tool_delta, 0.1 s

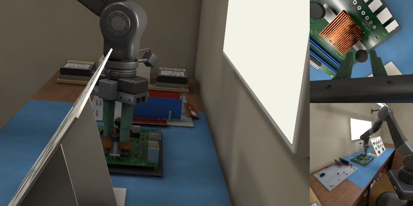R -53 333 991, 0 100 -1, 81 0 -59, 32. Base. Camera 1171, 2 26 97, 100 -7 0

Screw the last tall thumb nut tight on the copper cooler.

R500500499500500500477 B500500500
